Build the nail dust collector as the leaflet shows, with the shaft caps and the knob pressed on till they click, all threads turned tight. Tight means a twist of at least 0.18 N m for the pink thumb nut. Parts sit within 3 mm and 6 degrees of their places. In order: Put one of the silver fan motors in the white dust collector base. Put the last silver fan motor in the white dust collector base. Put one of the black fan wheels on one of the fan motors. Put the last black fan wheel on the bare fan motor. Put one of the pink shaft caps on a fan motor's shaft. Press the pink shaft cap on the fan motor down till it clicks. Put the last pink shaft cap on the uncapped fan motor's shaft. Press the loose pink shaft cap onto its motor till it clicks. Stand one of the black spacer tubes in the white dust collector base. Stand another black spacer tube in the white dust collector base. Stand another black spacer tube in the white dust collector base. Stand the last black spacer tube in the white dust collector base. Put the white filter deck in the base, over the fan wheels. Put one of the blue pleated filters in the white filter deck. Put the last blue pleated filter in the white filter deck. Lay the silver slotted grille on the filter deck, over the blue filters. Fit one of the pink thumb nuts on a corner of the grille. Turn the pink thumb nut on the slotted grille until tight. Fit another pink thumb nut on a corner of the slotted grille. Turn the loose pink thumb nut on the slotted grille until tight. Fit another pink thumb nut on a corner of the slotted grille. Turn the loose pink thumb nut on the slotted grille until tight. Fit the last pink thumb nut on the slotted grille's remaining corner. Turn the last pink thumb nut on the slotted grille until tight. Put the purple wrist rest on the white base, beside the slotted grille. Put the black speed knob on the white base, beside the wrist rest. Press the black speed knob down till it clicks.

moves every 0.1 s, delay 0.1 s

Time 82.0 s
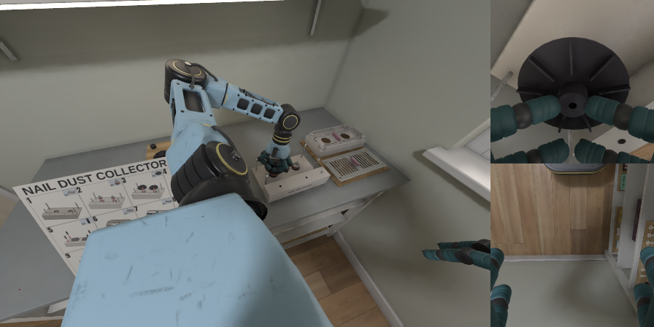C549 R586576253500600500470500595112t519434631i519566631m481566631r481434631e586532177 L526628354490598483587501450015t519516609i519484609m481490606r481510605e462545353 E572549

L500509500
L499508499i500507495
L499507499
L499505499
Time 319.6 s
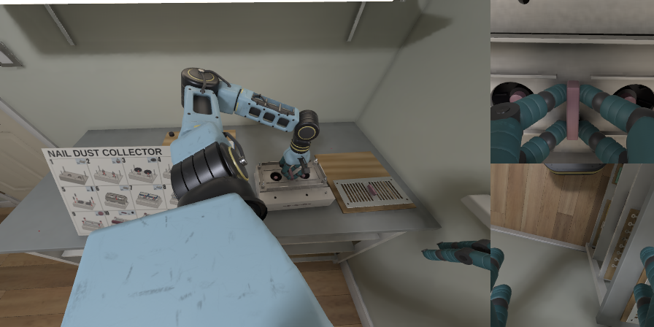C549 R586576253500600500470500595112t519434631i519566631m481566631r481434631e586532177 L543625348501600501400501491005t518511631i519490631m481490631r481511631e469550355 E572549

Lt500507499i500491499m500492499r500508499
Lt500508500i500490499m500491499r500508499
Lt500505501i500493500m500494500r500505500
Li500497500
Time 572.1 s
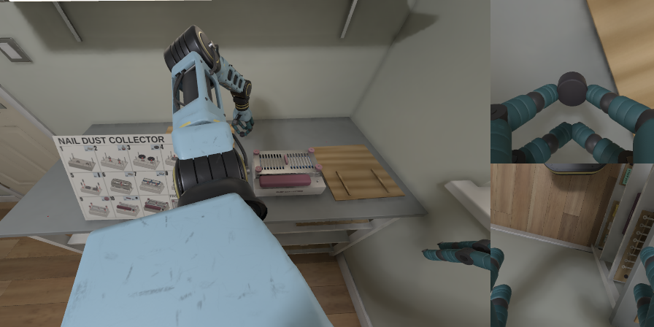C549 R586576252500600500470500595112t519434631i519566631m481566631r481434631e586532176 L497627417504599510407500537020t518518631i519482631m481494627r481506627e471530352 E572549

L504497494m500501500r500499500
L513493485i500512496r500499499
L524489474500507500500
L534484463500519500500i500510497m500500499r500500499
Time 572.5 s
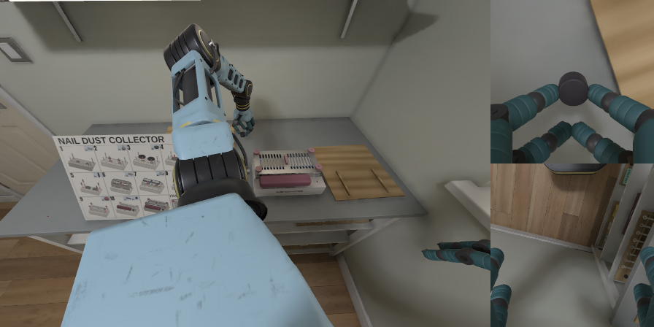C549 R586576252500600500470500595112t519434631i519566631m481566631r481434631e586532176 L499627415504599510407500537021t518519631i519482631m481493628r481507628e471529351 E572549

L540481456500530500500i500511496m500501499e502475489
L542479452500536500500t500491497i500513496m500502499r500497499e502476488
L543479451500538500500t500490496i500515494m500505498r500495498e501479489
L542479451499539500500t500488496i500518493m500507497r500492497e499484490
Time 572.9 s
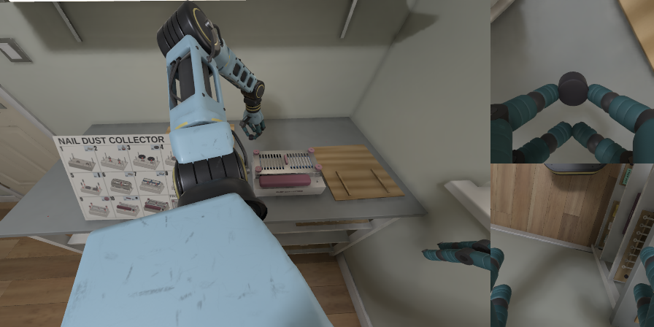C549 R586576252500600500470500595112t519434631i519566631m481566631r481434631e586532177 L511621403506599509420499560021t518519631i519482631m481493628r481507628e472520348 E572549

L542479450499539500500t500487496i500520492m500509496r500491496e499487492
L542479450499539500500t500485494i500523489m500511494r500489494e500491494
L543479450499539499500t500486495i500523490e501494496
L543479450499539500500i500522490m500510495r500490495e503497499
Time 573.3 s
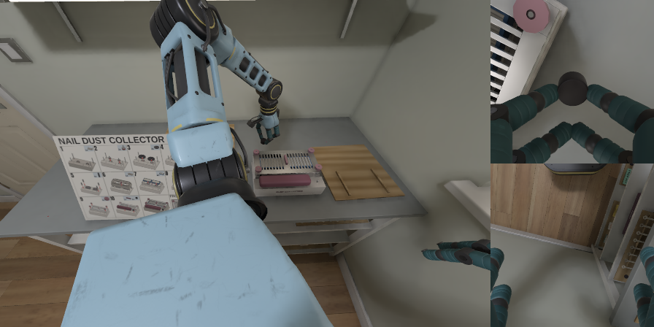C549 R586576253500600500470500595112t519434631i519566631m481566631r481434631e586532177 L527614385509599505458499591020t518518631i519482631m481494627r481506627e472514344 E572549

L544480450499539500500e506501502
L544482450499539500500e509504505
L545484450499539499500e513507507
L545486451499539499500e518509509
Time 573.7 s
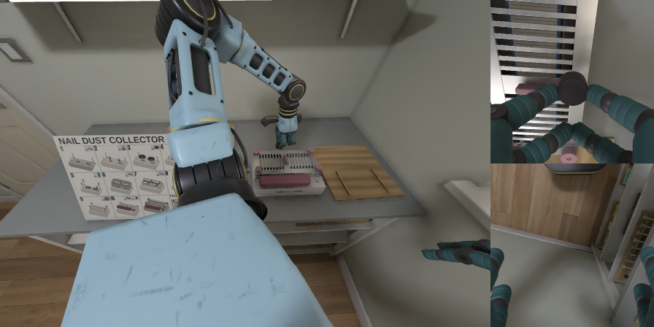C549 R586576253500600500470500595112t519434631i519566631m481566631r481434631e586532177 L540608371510599501496499600019t518518631i519482631m481494627r481506627e474514344 E572549

L546489451499539499500e525510510
L546493450499539499500e533510509
L546500451499538499500e540509507
L545508452500538499500e546508503
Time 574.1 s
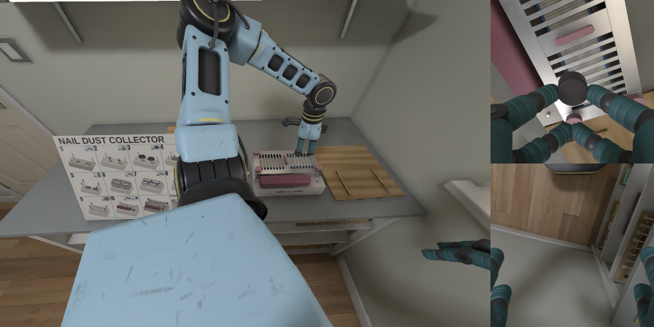C549 R586576253500600500470500595112t519434631i519566631m481566631r481434631e586532177 L555605355509600496539500592019t518518631i519482631m481494627r481506627e482516346 E572549

L540519458499533499500e548510501
L531530465499523499500
L521534476499513498500
L511532486499506498500
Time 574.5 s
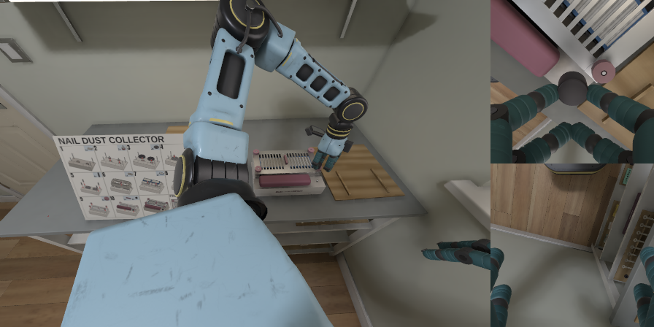C549 R585576253500600500470500595112t519434631i519566631m481566631r481434631e586532177 L568610341506600493570500571020t518518631i519482631m481494627r481506627e497518347 E572549

L505523493
L501513497
hold
Lt500491497i500516494m500503498r500497498
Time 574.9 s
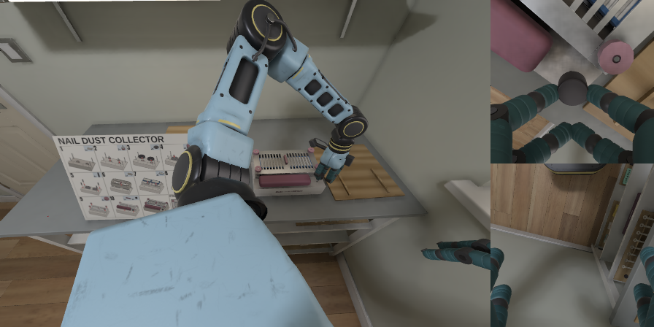C549 R585576253500600500470500595112t519434631i519566631m481566631r481434631e586532177 L571619337507599492574500567019t518518631i519482631m481494627r481506627e503521347 E572549

Lt500494499i500510497m500498501r500502501
hold
Lt500493498i500511496m500501500r500500501
L499503499m500501500r500499500
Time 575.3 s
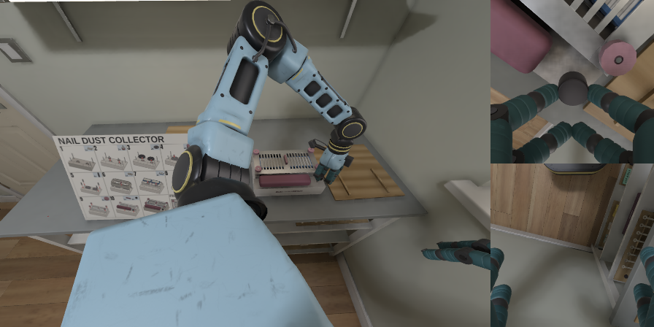C549 R585576253500600500470500595112t519434631i519566631m481566631r481434631e586532177 L571619337508599492574500567021t518519631i519482631m481492628r481507628e503522347 E572549

L498506498
L498509498t500494498i500510497m500499500r500501500
L499510498
L499509499i500509497
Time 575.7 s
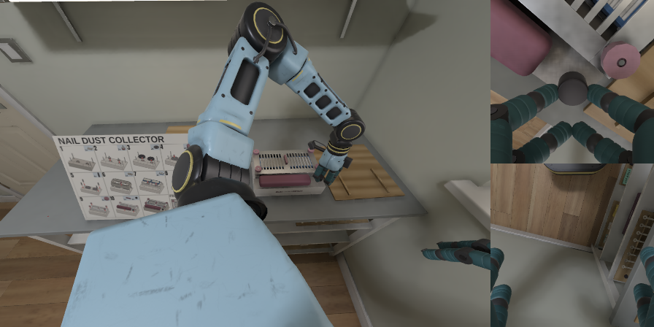C549 R585576253500600500470500595112t519434631i519566631m481566631r481434631e586532177 L571621337508599492574500567021t518519631i519482631m481492628r481507628e504522347 E572549

L499508499
L499505499i500510497
L499503499
Lm500501500r500499500
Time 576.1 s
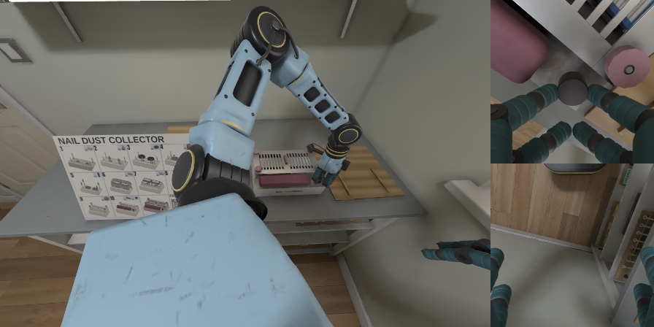C549 R585576253500600500470500595112t519434631i519566631m481566631r481434631e586532177 L571624337508599492574500567021t518519631i519482631m481492628r481508628e505523347 E572549

Li500511496
hold
hold
Lt500497499i500505498
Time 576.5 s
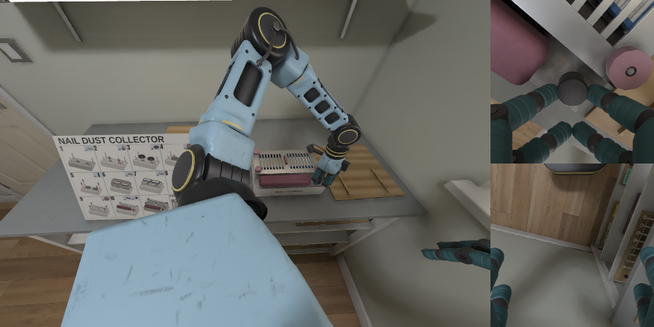C549 R585576253500600500470500595112t519434631i519566631m481566631r481434631e586532177 L571624337508599492574500567021t518519631i519482631m481492628r481508628e505524347 E572549

Lt500499500i500499500
Lt500502500i500498500m500498500r500502500
Lt500504500i500496500m500495500r500505500
Lt500506500i500495500m500489501r500511501
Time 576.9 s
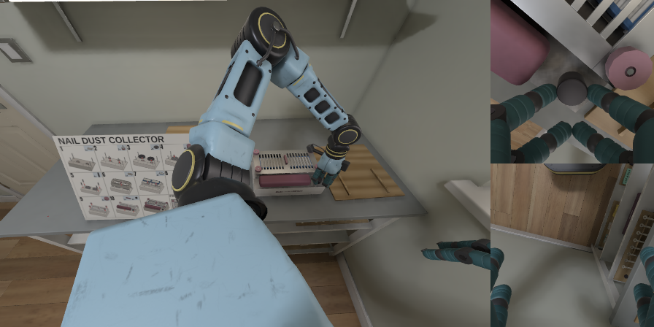C549 R585576253500600500470500595112t519434631i519566631m481566631r481434631e586532177 L571624337508599492574500567024t518520631i519479631m481492628r481508629e505524347 E572549

Lm500488502r500512502
Lt500501500i500499500m500490502r500510502
Lm500493502r500507502
L499497499501500501500r500504501
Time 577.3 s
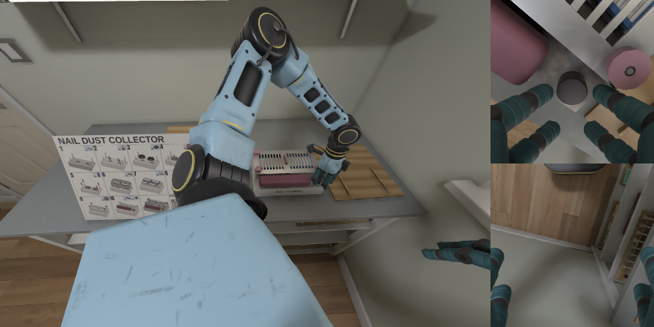C549 R585576253500600500470500595112t519434631i519566631m481566631r481434631e586532177 L571624337508599492574500567032t518525631i519476631m481480630r481520630e505524347 E572549

L499493498504500504500
L499489498506500506500
L500488498507500506500m500499500r500501500e511493492
L500491498506500505500e508498496
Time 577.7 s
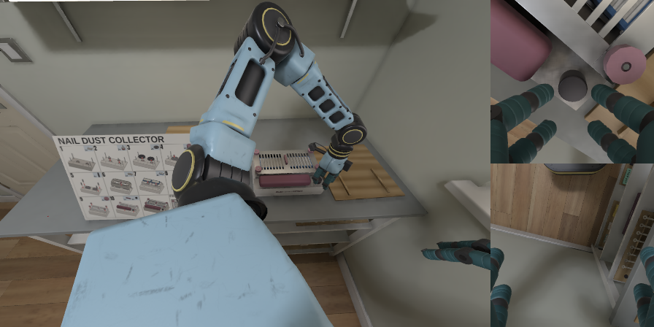C549 R585576253500600500470500595112t519434631i519566631m481566631r481434631e586532177 L571622337503600497574500567031t518524631i519477631m481478631r481522631e508521345 E572549

Le505500498
hold
L499498500
hold
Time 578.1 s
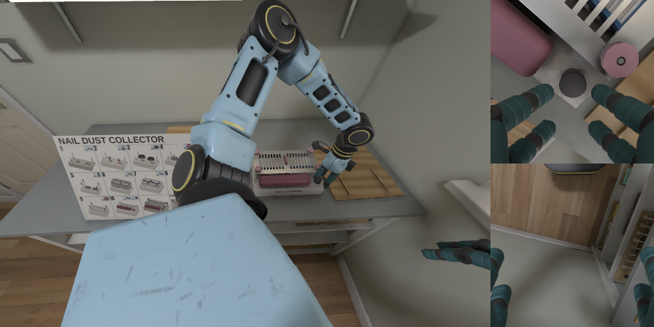C549 R585576253500600500470500595112t519434631i519566631m481566631r481434631e586532177 L571621337500600500574500567031t518524631i519477631m481477631r481523631e509521345 E572549

hold
Lt500494500i500505500m500505500r500495500
hold
Lt500494500i500505500
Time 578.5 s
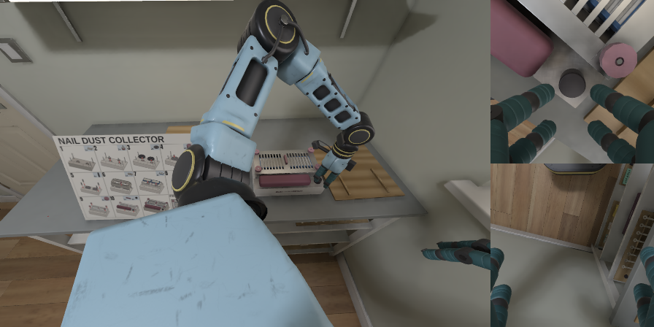C549 R585576253500600500470500595112t519434631i519566631m481566631r481434631e586532177 L571620337500600500574500567027t518521631i519478631m481479631r481521631e508521345 E572549

Lt500494500i500505500m500505500r500495500
Lt500494500i500505500m500505500r500495500
Lt500494500i500505500m500505500r500495500
Lt500494500i500505500m500505500r500495500
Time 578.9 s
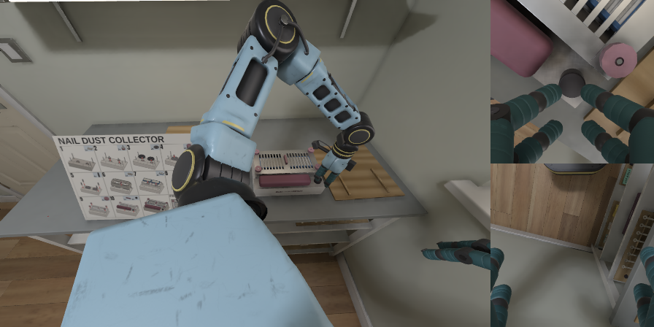C549 R585576253500600500470500595112t519434631i519566631m481566631r481434631e586532177 L571620337500600500574500567013t518514631i519484631m481484631r481516631e508521345 E572549

Lt500494500i500505500m500505500r500495500
Lt500494500i500505500m500505500r500495500
Lt500495500i500505500m500505500r500495500
L499500499i500505500m500505500r500495500
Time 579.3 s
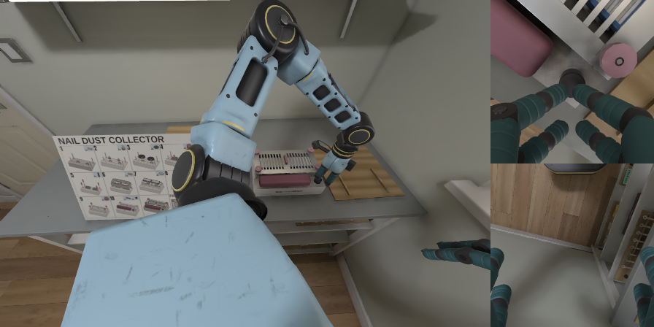C549 R585576253500600500470500595112t519434631i519566631m481566631r481434631e586532177 L571620337500600500574500567000t518506631i519490631m481490631r481510631e508521345 E572549

L499502498i500505500m500505500r500495500
L499505498t500496499i500504499m500503499r500497499e502507503
L500507498t500488494i500517492m500516492r500484492e502510505
L500508499t500493497i500510496m500509496r500491496e501512506
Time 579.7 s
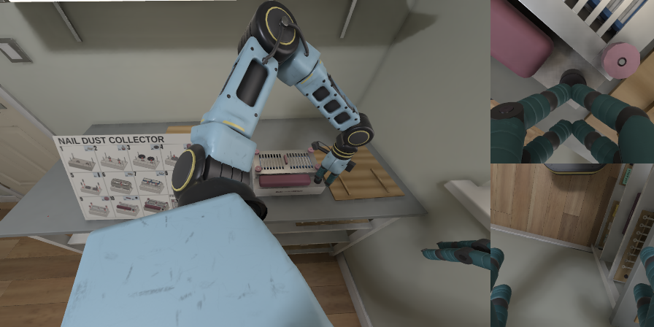C549 R585576253500600500470500595112t519434631i519566631m481566631r481434631e586532177 L571622337500600500574500567000t518505632i519492632m481493631r481507631e509521345 E572549

L499509499t500496498i500506497m500504498r500496498e502509504
L499511499t500488493i500519489m500517490r500483490
L499513500t500479487i500532478m500530479r500470479
L499514500t500474482i500538471m500536471r500464471
